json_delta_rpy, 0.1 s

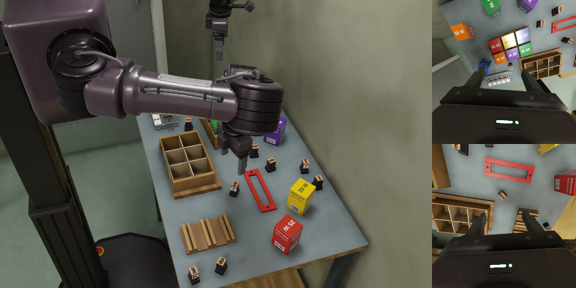R 410 -99 986, 0 0 -100, 24 -97 0, 80. L 477 253 1132, 0 -1 -100, -35 -94 1, 80. Base. Camera 120 -866 1867, 21 68 -71, 96 -29 1

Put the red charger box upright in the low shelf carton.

{"right": {"position": {"x": 11.6, "y": -25.0, "z": 0.4}, "rotation": {"roll": 0.1, "pitch": 0.0, "yaw": 1.8}}}
